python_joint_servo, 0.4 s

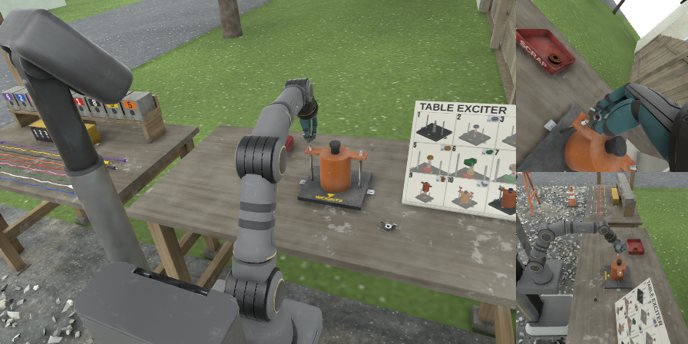R joints -4 21 2 73 -5 49 8, 602 54 1003, 0 0 -100, 100 0 0, 11, tips 12 26 104, 20 49 106, 5 50 105. Torso joints 427. Base. Camera -334 -270 1532, 73 41 -54, 41 -90 -13
arm.servo_j([-0.062, 0.371, 0.042, 1.273, -0.095, 0.857, 0.134])
arm.gripper.move(0.011)
arm.move_thumb(0.012, 0.026, 0.104)
arm.move_index(0.020, 0.049, 0.106)
arm.move_middle(0.005, 0.050, 0.105)
torso.move(0.427)
base.move(0.000, 0.000, 0.000)

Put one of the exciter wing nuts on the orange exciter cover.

arm.servo_j([-0.066, 0.371, 0.039, 1.333, -0.101, 0.798, 0.144])
arm.gripper.move(0.000)
arm.move_thumb(0.014, 0.033, 0.103)
arm.move_index(0.019, 0.044, 0.105)
arm.move_middle(0.005, 0.048, 0.104)
